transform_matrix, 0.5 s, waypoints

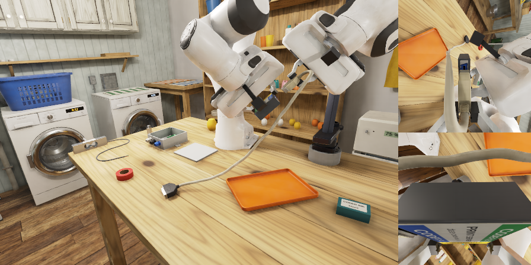R 232 -130 251, -68 33 -65, 35 -63 -69, 65. L 210 -46 311, 39 -61 -69, 27 -63 72, 15. Camera 811 155 383, -69 -65 -33, -67 74 -7
right matrix: 0.639 0.354 -0.683 0.232 0.702 -0.631 0.331 -0.130 -0.314 -0.691 -0.651 0.251; gripper: 0.065
left matrix: 0.878 0.273 0.394 0.210 0.472 -0.635 -0.612 -0.046 0.083 0.723 -0.686 0.311; gripper: 0.015

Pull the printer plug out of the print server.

right matrix: 0.630 0.389 -0.672 0.227 0.711 -0.637 0.297 -0.135 -0.312 -0.665 -0.679 0.242; gripper: 0.055
left matrix: 0.845 0.379 0.378 0.248 0.532 -0.665 -0.524 0.009 0.053 0.643 -0.764 0.323; gripper: 0.000
